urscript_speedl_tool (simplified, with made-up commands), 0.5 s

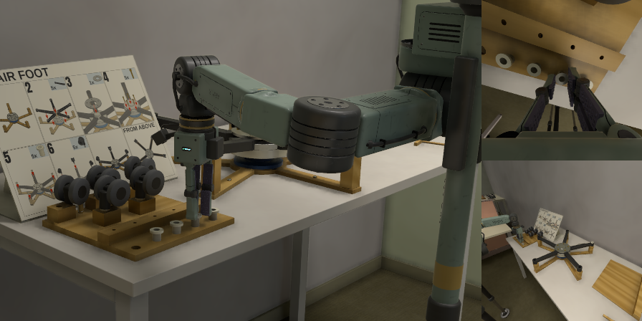R -69 465 1368, 0 100 0, 36 0 93, 22. Base. Camera 513, 1 26 96, 100 -3 0

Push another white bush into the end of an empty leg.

speedl(in_tool([-0.067, 0.126, -0.099, 0.00, 0.00, 0.00]), a=5)
rq_move(255)
set_base([0.000, 0.000, 0.000])
